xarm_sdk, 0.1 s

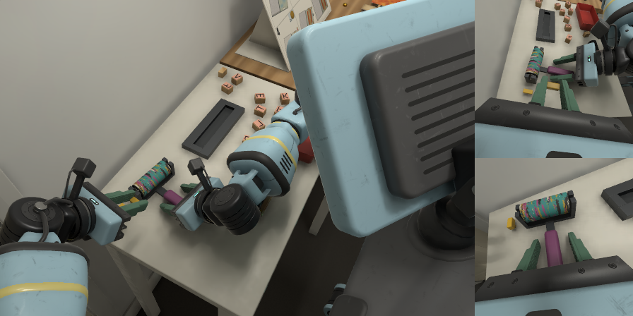R 597 28 15, 77 -8 -63, -10 -99 0, 55. L 616 117 111, -7 -77 -63, -100 9 0, 25. Base. Camera 289 325 705, 29 -54 -79, -85 -52 5
right.set_servo_cartesian([596.8, 27.6, 15.3, 180.0, -51.1, -5.9])
right.set_gripper_position(428)
left.set_servo_cartesian([615.8, 116.9, 110.9, -179.6, -50.6, -95.7])
left.set_gripper_position(193)
base.move(0.0, 0.0, 0.0)

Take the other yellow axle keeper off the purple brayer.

right.set_servo_cartesian([598.3, 30.0, 17.4, 179.7, -50.7, -5.5])
right.set_gripper_position(437)
left.set_servo_cartesian([616.5, 117.2, 110.4, -179.7, -50.6, -95.7])
left.set_gripper_position(2)
base.move(0.1, 0.1, 0.0)
